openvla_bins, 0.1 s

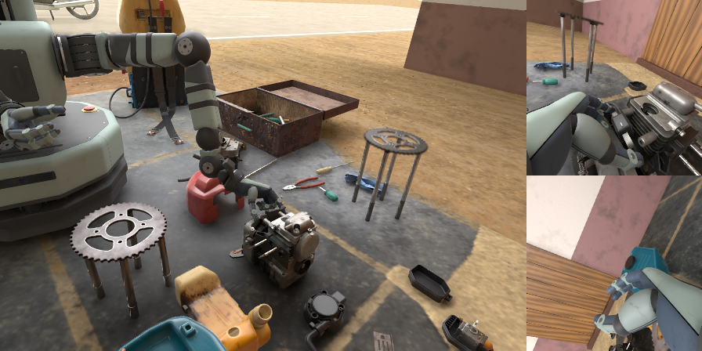R -359 -95 557, 97 -20 -11, 9 79 -61, 34, tips 13 16 105, 19 63 105, 6 62 105, -9 34 55. L 17 100 835, 37 84 -39, -85 14 -50, 48, tips 13 2 104, 13 -80 106, 5 -37 62, -8 -34 56. Camera 646, 6 -86 -51

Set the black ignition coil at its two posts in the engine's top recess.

128 128 128 128 128 128 106 128 128 128 128 128 128 128 128 128 128 128 128 128 128 128 128 128 128 128 128 126 128 128 130 128 128 128 128 128 128 128
